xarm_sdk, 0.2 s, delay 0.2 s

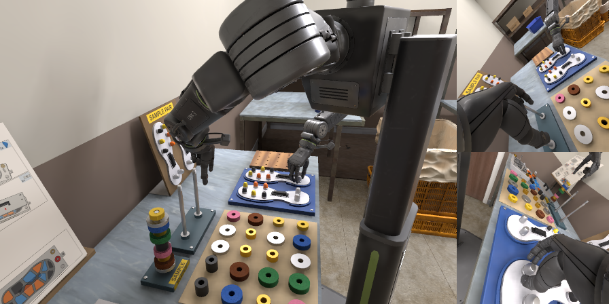R 221 -101 43, 1 -1 -100, 17 98 -1, 27, tips 12 19 104, 20 59 105, 5 59 105, -8 34 55, -18 33 50. L 263 341 238, 0 0 -100, -54 84 0, 38, tips 13 -5 104, 12 -73 105, 5 -36 63, -9 -33 55, -18 -33 50. Base. Camera -195 779 572, 61 -69 -40, -76 -65 -3
right.set_servo_cartesian([220.6, -101.5, 42.9, -179.6, 0.5, 170.0])
right.set_gripper_position(287)
right.move_thumb(12.2, 19.3, 104.1)
right.move_index(20.1, 59.3, 105.0)
right.move_middle(5.4, 59.0, 105.4)
right.move_ring(-8.0, 33.5, 55.3)
right.move_little(-18.2, 32.8, 49.9)
left.set_servo_cartesian([263.2, 341.2, 237.9, -179.9, -0.1, -147.5])
left.set_gripper_position(397)
left.move_thumb(12.6, -4.6, 104.3)
left.move_index(12.4, -73.5, 105.2)
left.move_middle(5.5, -36.2, 62.6)
left.move_ring(-8.8, -33.4, 55.2)
left.move_little(-18.3, -32.6, 49.9)
base.move(0.0, 0.0, 0.0)

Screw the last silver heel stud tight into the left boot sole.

right.set_servo_cartesian([222.4, -103.7, 43.9, -179.9, 0.0, 208.9])
right.move_thumb(12.5, 19.5, 104.1)
right.move_index(20.1, 59.5, 105.1)
right.move_middle(5.5, 58.9, 105.4)
right.move_ring(-8.1, 33.6, 55.4)
right.move_little(-18.1, 32.8, 49.9)
left.set_servo_cartesian([263.4, 341.2, 237.8, -179.9, -0.2, -147.5])
left.set_gripper_position(395)
left.move_thumb(12.2, -3.9, 104.3)
left.move_index(12.2, -74.2, 105.3)
left.move_middle(5.5, -36.2, 62.7)
left.move_ring(-8.8, -33.4, 55.3)
left.move_little(-18.1, -32.6, 50.0)
